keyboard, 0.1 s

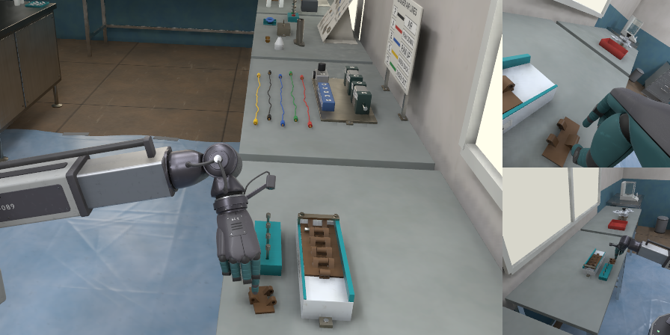R 29 652 840, 16 99 2, 16 0 -99, 14, tips 15 25 122, 15 70 123, 6 36 87, -9 31 78, -18 32 70. Base. Camera 1583, 2 44 90, 100 -4 0

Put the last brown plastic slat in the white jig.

> f7
